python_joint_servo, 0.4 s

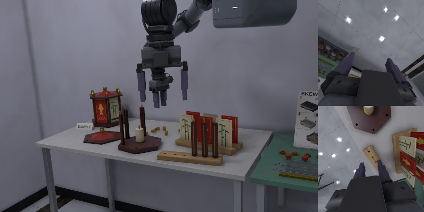R joints -27 71 -7 119 -66 -32 168, 236 -412 265, 0 0 -100, -86 -50 0, 38. L joints 115 55 -128 112 -69 7 -147, 440 329 462, 0 0 -100, 94 -34 0, 94. Torso joints 729. Base. Camera 681 1125 628, -27 -94 -23, -96 29 -5
right.servo_j([-0.478, 1.232, -0.119, 2.076, -1.155, -0.555, 2.935])
right.gripper.move(0.038)
left.servo_j([2.013, 0.965, -2.239, 1.959, -1.206, 0.119, -2.559])
left.gripper.move(0.094)
torso.move(0.729)
base.move(0.000, 0.000, 0.000)

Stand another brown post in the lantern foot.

right.servo_j([-0.590, 1.180, -0.223, 2.278, -1.075, -0.779, 2.841])
left.servo_j([2.013, 0.965, -2.239, 1.960, -1.206, 0.118, -2.559])
